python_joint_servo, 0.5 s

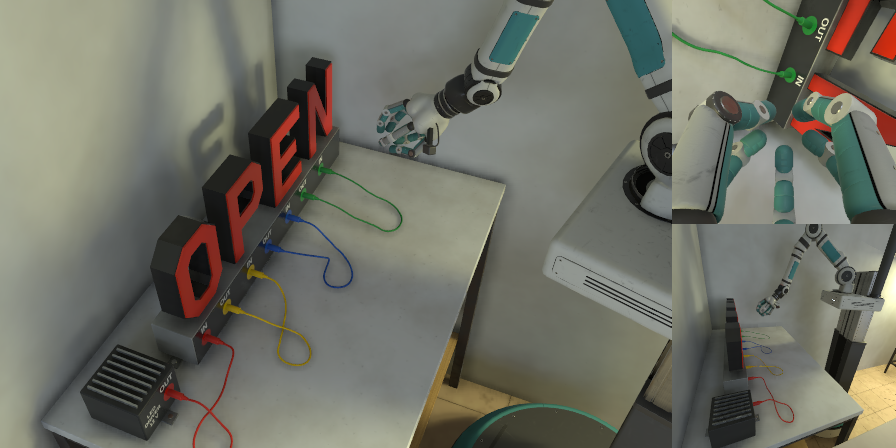R joints 16 39 122 -51 -31 56, 634 -63 188, 67 22 -71, 73 -36 58, 35, tips 0 -25 147, 24 -8 147, 15 21 147, -15 21 147, -24 -8 146. Torso joints 883. Base. Camera -34 977 1117, 44 -56 -70, -78 -62 0
arm.servo_j([0.287, 0.688, 2.127, -0.893, -0.545, 0.972])
arm.gripper.move(0.035)
arm.move_thumb(0.000, -0.025, 0.147)
arm.move_index(0.024, -0.008, 0.147)
arm.move_middle(0.015, 0.021, 0.147)
arm.move_ring(-0.015, 0.021, 0.147)
arm.move_little(-0.024, -0.008, 0.146)
torso.move(0.883)
base.move(0.000, 0.000, 0.000)

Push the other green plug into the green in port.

finish()
